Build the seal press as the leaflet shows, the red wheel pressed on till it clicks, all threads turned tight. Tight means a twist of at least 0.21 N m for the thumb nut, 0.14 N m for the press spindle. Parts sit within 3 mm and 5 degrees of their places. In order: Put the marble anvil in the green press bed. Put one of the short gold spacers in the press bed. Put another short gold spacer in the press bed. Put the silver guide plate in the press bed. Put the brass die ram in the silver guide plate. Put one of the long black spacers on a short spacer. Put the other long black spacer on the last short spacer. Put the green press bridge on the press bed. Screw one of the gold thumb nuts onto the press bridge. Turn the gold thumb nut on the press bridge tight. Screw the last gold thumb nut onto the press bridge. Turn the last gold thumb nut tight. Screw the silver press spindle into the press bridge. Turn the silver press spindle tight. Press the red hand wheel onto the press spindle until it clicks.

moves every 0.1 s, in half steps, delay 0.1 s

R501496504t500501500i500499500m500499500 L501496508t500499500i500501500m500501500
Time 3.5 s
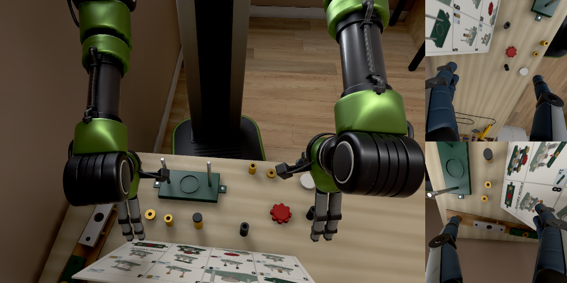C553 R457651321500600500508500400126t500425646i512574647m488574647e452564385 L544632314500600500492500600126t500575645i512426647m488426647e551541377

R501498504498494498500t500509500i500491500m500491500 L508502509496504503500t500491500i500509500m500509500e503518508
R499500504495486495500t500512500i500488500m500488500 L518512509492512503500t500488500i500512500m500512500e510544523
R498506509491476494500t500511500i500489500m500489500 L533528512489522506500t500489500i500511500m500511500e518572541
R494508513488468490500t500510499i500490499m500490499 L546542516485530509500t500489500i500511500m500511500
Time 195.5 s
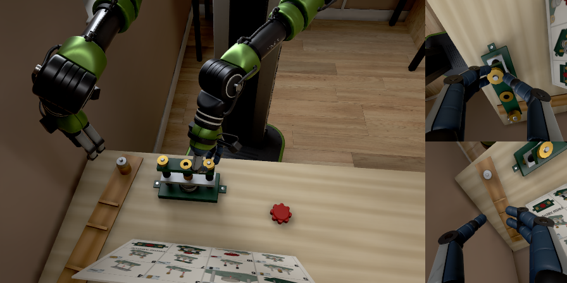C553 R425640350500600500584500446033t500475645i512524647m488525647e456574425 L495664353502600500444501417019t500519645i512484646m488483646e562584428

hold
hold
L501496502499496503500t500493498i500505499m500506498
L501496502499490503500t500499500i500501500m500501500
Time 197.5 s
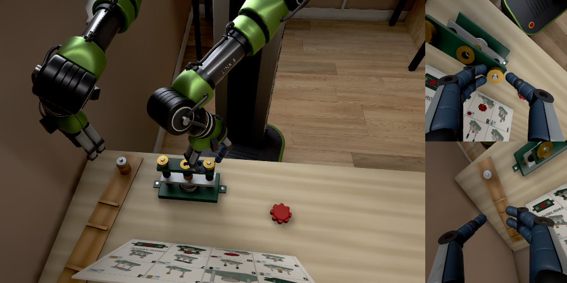C553 R425640350500600500584500446033t500475645i512524647m488525647e456574425 L495663354500600500586501552032t500525646i512476647m488476647e536573403

L502500503501386502500
L501500502501404502500
L501500502500432500500
L501500502500462500500
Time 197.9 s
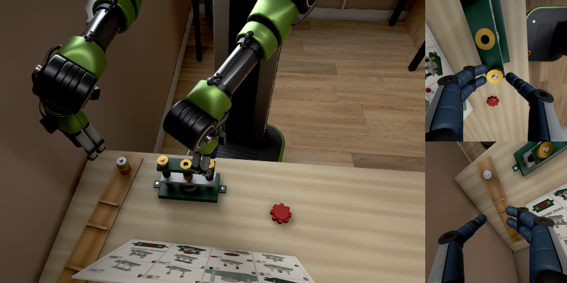C553 R425640350500600500584500446033t500475645i512524647m488525647e456574425 L495664354499600500536500593032t500525646i512476647m488476647e539572399

hold
hold
L502498503
hold
hold
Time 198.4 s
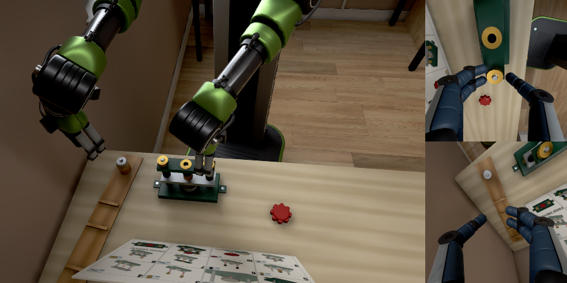C553 R425640350500600500584500446033t500475645i512524647m488525647e456574425 L495664354500600500525500597032t500525646i512476647m488476647e540573400

L501498502t500498500i500501500m500502500
L500498500500502500500t500494500i500505500m500506500
L500496500500504500500
L500496500500506500500t500494500i500505500m500506500
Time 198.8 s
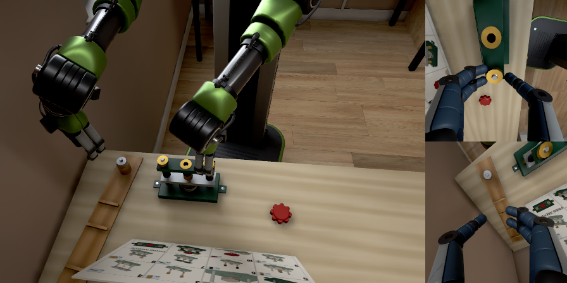C553 R425640350500600500584500446033t500475645i512524647m488525647e456574425 L495664354499600500526500597026t500522646i512478647m488479647e540573400

Lt500494500i500505500m500506500
L501498502500506500500t500499500i500505500m500501500
L502498503500512500500t500494498i500504499m500505498
L502498503500526500500t500483492i500512495m500513494
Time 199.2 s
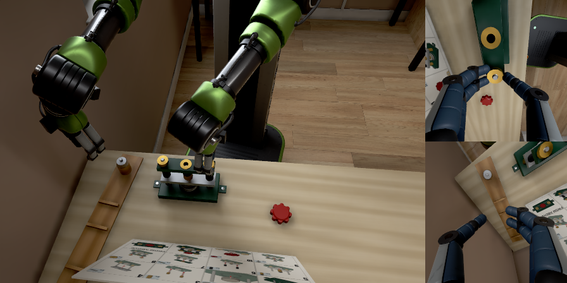C553 R425640350500600500584500446033t500475645i512524647m488525647e456574425 L495663354500600500529500596021t500520646i512481647m488482648e540573399

L502498503500542500500t500474487i500519492m500521491
L501498502500564500500t500479490i500515494m500517493
L503496501500584500500
L502496499499598498500i500515494
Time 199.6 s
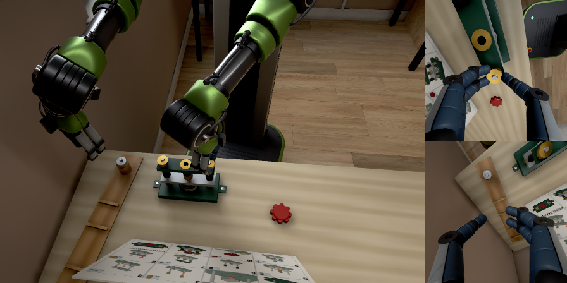C553 R425640350500600500584500446033t500475645i512524647m488525647e456574425 L495664354499600500554500584017t500517645i512482646m488483646e538572399

L502496499499604498500
L500496500499604498500
L500496500500604500500t500478489i500517493m500519492
L500496500500598500500t500475488i500519492m500521491
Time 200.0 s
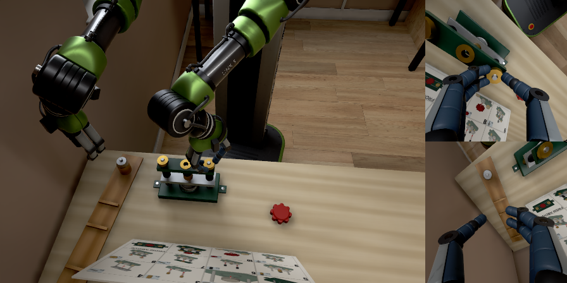C553 R425640350500600500584500446033t500475645i512524647m488525647e456574425 L495664354500600500592500538017t500517645i512482646m488483646e535572402

L500496500500592500500t500473486i500521491m500523490
L500496500500578500500
L501496502500566500500
L501496502498556501500t500476488i500519492m500521491
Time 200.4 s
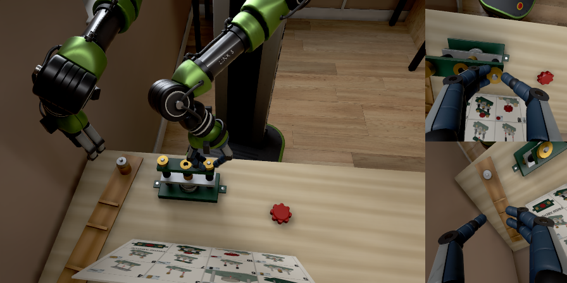C553 R425640350500600500584500446033t500475645i512524647m488525647e456574425 L495664354500600501599500487016t500517645i512483646m488483646e538576408

L501496502498554501500t500473486i500521491m500523490
L501496502497552499500
L499496503499554498500
L499496503500552500500
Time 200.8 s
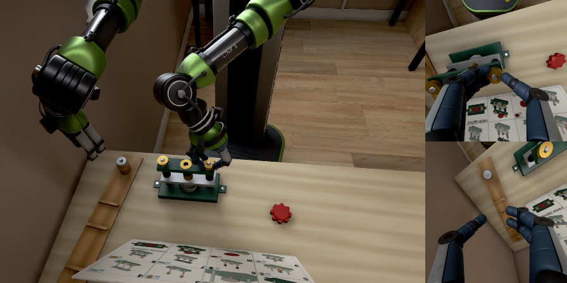C553 R425640350500600500584500446033t500475645i512524647m488525647e456574425 L495664353500600500590500456016t500517645i512483646m488483646e542578413

L501496502500552500500
L501496502500542500500
L501496502500530500500
L499496503500522500500
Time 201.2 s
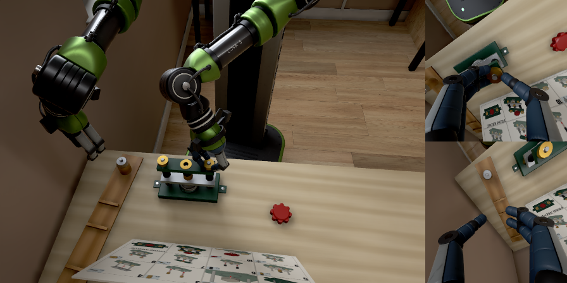C553 R425640350500600500584500446033t500475645i512524647m488525647e456574425 L495664353501600500574500433016t500517645i512483646m488484646e545580417

L501496502498518501500
L501496502498518501500
L501498502500496500500
hold
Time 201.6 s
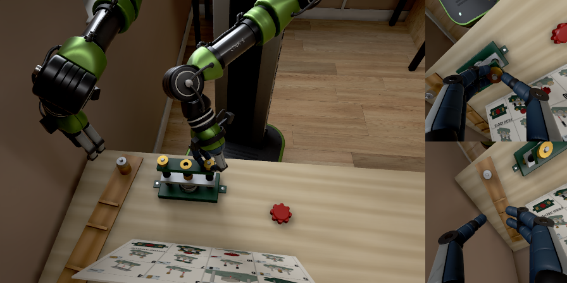C553 R425640350500600500584500446033t500475645i512524647m488525647e456574425 L495664353500600500567500426016t500517645i512482646m488484646e547581418

hold
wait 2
Rt500496500i500504500m500503500 Lt500485493i500512495m500513495
R502500503500498500500 L501496502t500499500i500501500m500501500
R505516511500490500500i500503500 L501494502t500501500i500499500m500499500
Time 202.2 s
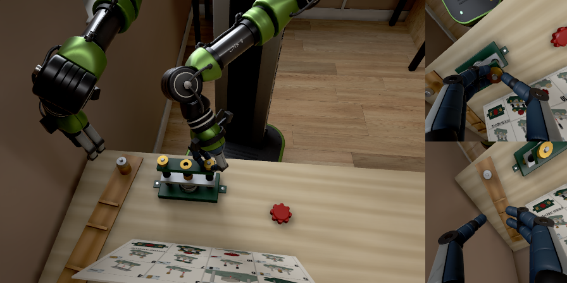C553 R425640350500600500584500446034t500474646i512525647m488525647e456574425 L495664353500600501571500430016t500517645i512482646m488484646e546580417

R506536520500482500500 L504488502t500502500i500498500m500498500
R509560532500470500500 L515472497500504500500t500503500i500497500m500497500
R512576540500462500500 L531458489500510500500t500506500i500494500m500493500
R514586543498456501500 L567468475500522500500t500506500i500494500m500493499
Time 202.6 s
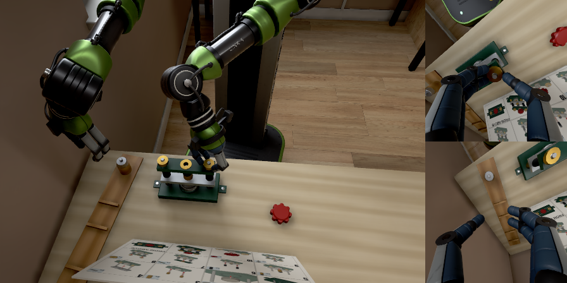C553 R426646352500600501589500454040t500471646i512528647m488528647e456575428 L495662353500600500570500429023t500520645i512479647m488480647e547581418

R515588545498454501500 L599488462500536500500t500505500i500496500m500495499
R515590545498454501500 L623506451500544500500i500499500m500498500
R514588543500454500500 L630512447498546501500
R512580540500458500500 L630516447498546501500
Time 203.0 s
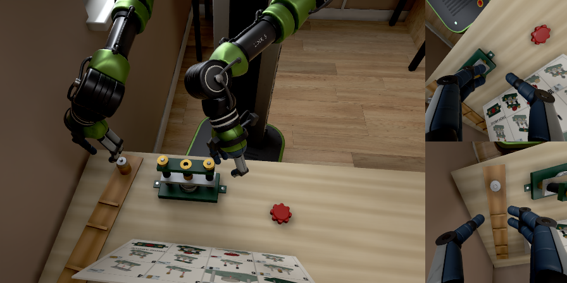C553 R428661360500600500598500479040t500471646i512528647m488528647e458579438 L510659347500600501557501418034t500526645i512474647m488474646e557583423

R510570534500464500500 L627520449498546501500
R506552525498476501500 L622532450497546499500
R503536512 L613544453497542499500
R502520506 L585554466497530499500
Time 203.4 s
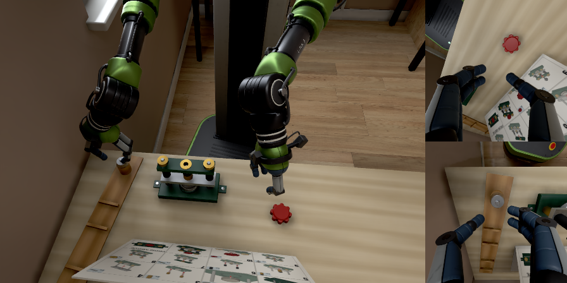C553 R430674366500600501600500501040t500471646i512528647m488528647e459581443 L532662338500600501532501405035t500526645i512474647m488474647e565585429

R501508502 L552556481497518499500
L523538492
L509518499
hold
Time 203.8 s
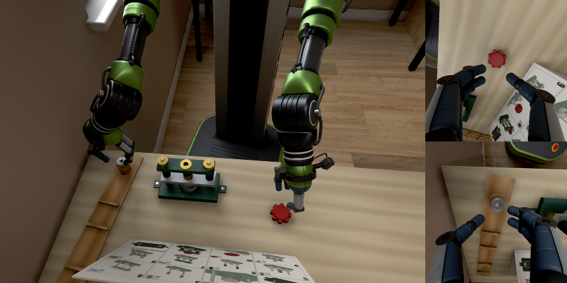C553 R430676366500600500600500503040t500471646i512528647m488528647e459581443 L543671334500600500519500402035t500526645i512474647m488474647e566585428

L499500503500500500500
L499498503
hold
R501498502500498500500
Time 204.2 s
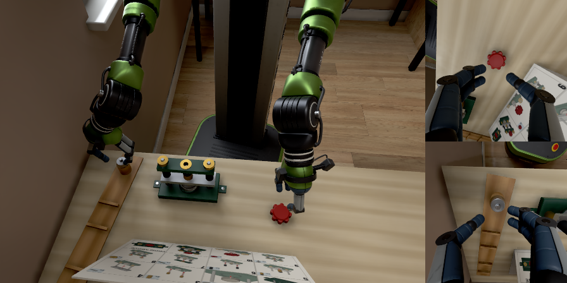C553 R430676366500600500600500503040t500471646i512528647m488528647e459581443 L543672334500600500518500402035t500526645i512474647m488474647e566585428

R502496506499492498500
R501494513499486498500
R503492519502480499500
R503492519500478500500
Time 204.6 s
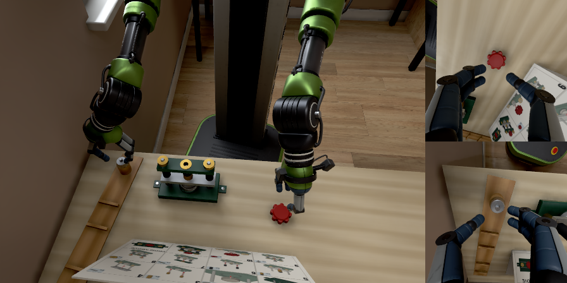C553 R430676367500600500600500508040t500471646i512528647m488528647e460582445 L543672334500600500518500402035t500526645i512474647m488474647e566585428

R503500515
R501508509
R500510504500498500500
hold
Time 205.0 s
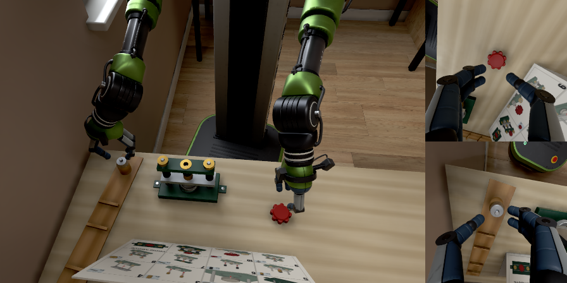C553 R430676370500600500599500516040t500471646i512528647m488528647e460583449 L543672334500600500518500402035t500526645i512474647m488474647e566585428

hold
hold
hold
R500514500
R501530497
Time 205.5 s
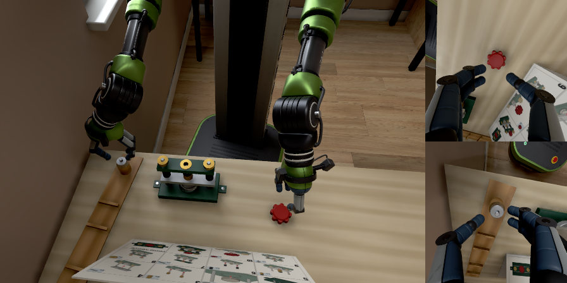C553 R430677369500600500599500516040t500471646i512528647m488528647e460583449 L543672334500600500518500402035t500526645i512474647m488474647e566585428

R501538497
R499536498
R500522500
hold
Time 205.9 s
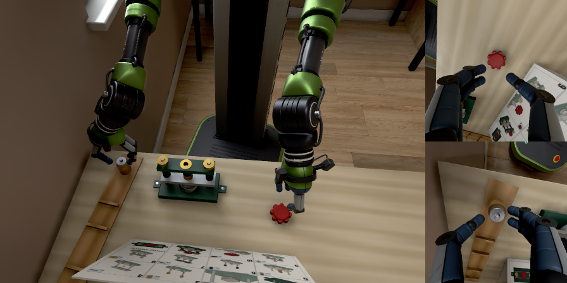C553 R430682369500600501599500516040t500471646i512528647m488528647e459582445 L543672334500600500518500402035t500526645i512474647m488474647e566585428

hold
R500500504
hold
Rt500504500i500495500m500495500
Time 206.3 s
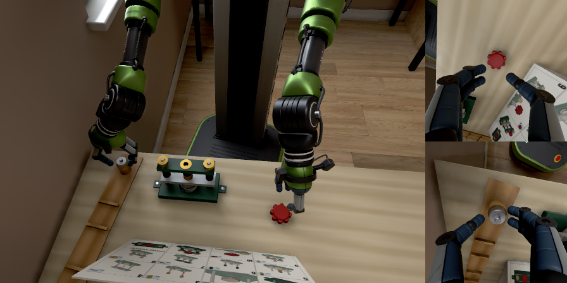C553 R430684369500600500599500516040t500471646i512528647m488528647e459581444 L543672334500600500518500402035t500526645i512474647m488474647e566585428

R499500503t500505500
R500500504t500505500i500495500m500495500
Rt500505500i500494500m500495500
Rt500505500i500495500m500495500
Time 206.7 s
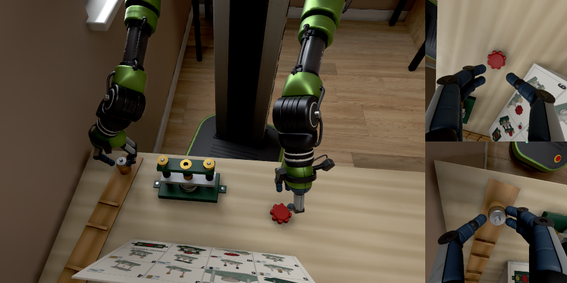C553 R430684369500600500599500516032t500475646i512524647m488523647e459581444 L543672334500600500518500402035t500526645i512474647m488474647e566585428

Rt500505500i500494500m500495500
Rt500505500i500494500m500498500
Rt500501500i500494500m500500499
Rt500504499i500497499m500496499
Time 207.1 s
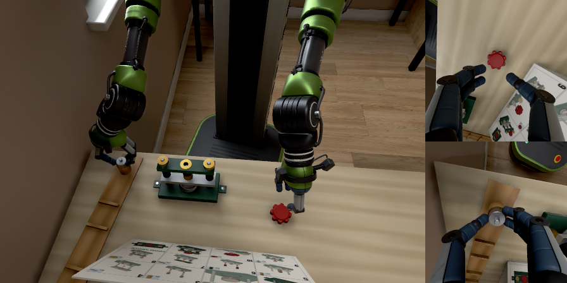C553 R430684369500600500599500516023t500479646i512518647m488520647e459581444 L543672334500600500518500402035t500526645i512474647m488474647e566585428

Rt500510496i500493497m500491497
Rt500513495i500492496m500490497
hold
R501482502i500491497m500490497
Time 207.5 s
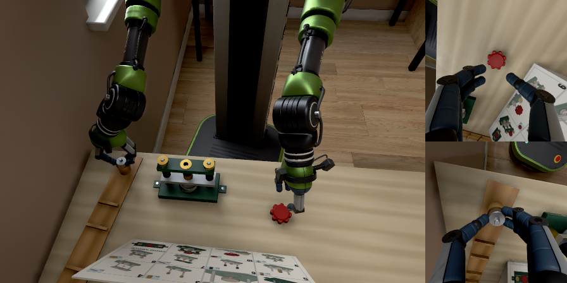C553 R430684369500600500599500516020t500481645i512517647m488519646e459581444 L543672334500600500518500402035t500526645i512474647m488474647e566585428

R501456502t500512496i500490497
R511428491500496500500
R526412471500490500500m500489497
R550414444500480500500t500514495i500488496m500488496
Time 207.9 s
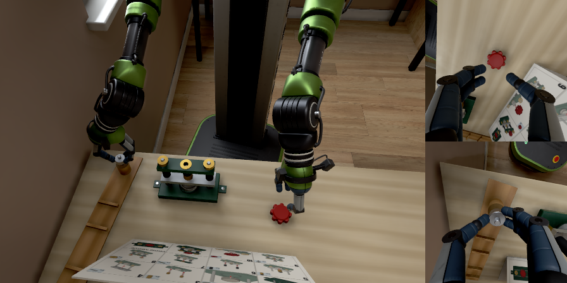C553 R430678369500600500599500516020t500481645i512517647m488519646e460582448 L543672334500600500518500402035t500526645i512474647m488474647e566585428

R570428424500472500500t500515494i500487495m500487495
R585442414500466500500
R595448415500462500500
R605448430500460500500m500487496
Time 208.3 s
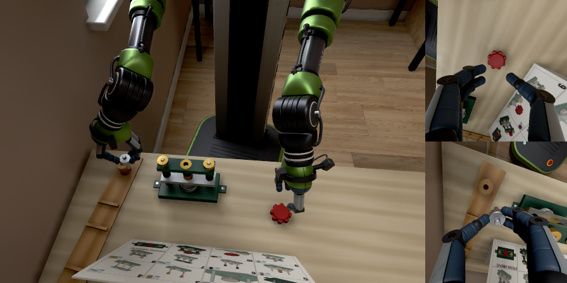C553 R441665358500600500595500530019t500481645i512517647m488518646e462582445 L543672334500600500518500402035t500526645i512474647m488474647e566585428

R613444451499456498500
R620442482499456498500
R620442513499456498500
R614454536500460500500
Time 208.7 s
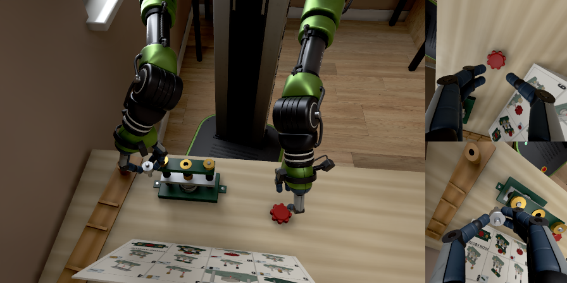C553 R460656348500600500585500553019t500481645i512517647m488518647e466581441 L543672334500600500518500402035t500526645i512474647m488474647e566585428

R602470544499464498500
R576492537499472498500
R542510521
R515518509
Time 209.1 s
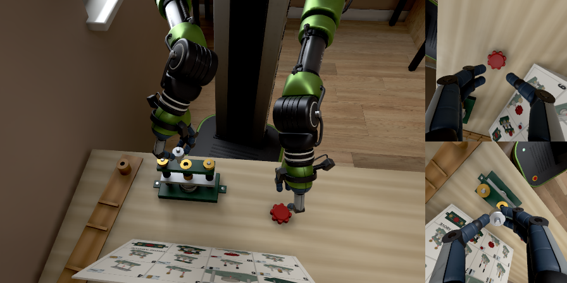C553 R478650354500600500571500571019t500481645i512517647m488518647e469583450 L543672334500600500518500402035t500526645i512474647m488474647e566585428

hold
hold
hold
hold
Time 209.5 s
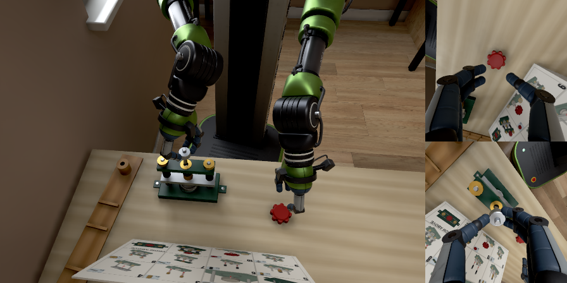C553 R480653355500600500569500573019t500481645i512517647m488518647e469583450 L543672334500600500518500402035t500526645i512474647m488474647e566585427

hold
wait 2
R498498501
hold
hold
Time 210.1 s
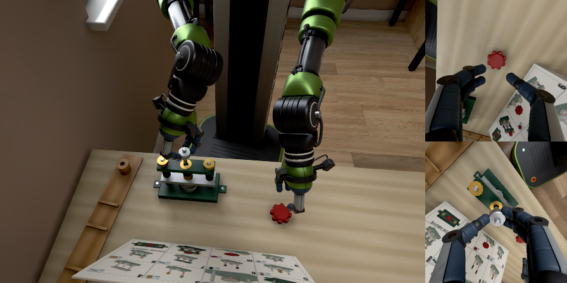C553 R480653355500600500569500573019t500481645i512517647m488518647e469583450 L543672334500600500518500402035t500526645i512474647m488474647e566585428

hold
R499500503
R501502502501500502500
R501504502
R501504502
R499508503
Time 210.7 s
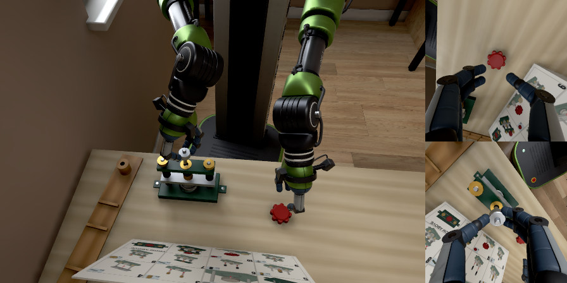C553 R480653355500600500569500572019t500481645i512517647m488518647e469583450 L543672334500600500518500402035t500526645i512474647m488474647e566585428

R499508503
R499510503
R499508503
R499506503
